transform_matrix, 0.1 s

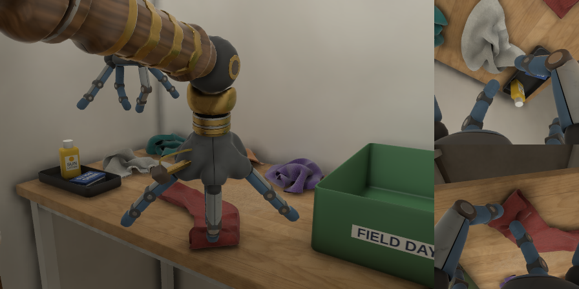R 316 -169 43, 13 9 -99, 80 57 15, 21, tips 0 -20 179, 146 0 157, 0 20 179, -144 0 160. L 548 231 199, 0 0 -100, -26 -97 -1, 41, tips 0 30 179, 146 0 158, 0 -30 179, -144 0 160. Base. Camera -181 -481 339, 83 50 -25, 52 -86 0
right matrix: -0.579 0.805 0.128 0.316 0.815 0.573 0.085 -0.169 -0.005 0.154 -0.988 0.043; gripper: 0.021; thumb: 0.000 -0.020 0.179; index: 0.146 0.000 0.157; middle: 0.000 0.020 0.179; ring: -0.144 0.000 0.160
left matrix: 0.966 -0.258 0.002 0.548 -0.258 -0.966 0.005 0.231 0.001 -0.005 -1.000 0.199; gripper: 0.041; thumb: 0.000 0.030 0.179; index: 0.146 0.000 0.158; middle: 0.000 -0.030 0.179; ring: -0.144 0.000 0.160
base: 0.000 0.000 0.000

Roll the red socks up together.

right matrix: -0.585 0.800 0.130 0.315 0.811 0.579 0.088 -0.168 -0.005 0.157 -0.988 0.030; index: 0.145 0.000 0.158; middle: 0.000 0.021 0.179; ring: -0.146 0.000 0.157
left matrix: 0.966 -0.258 0.002 0.549 -0.258 -0.966 0.005 0.231 0.001 -0.005 -1.000 0.199; gripper: 0.040; ring: -0.147 0.000 0.157
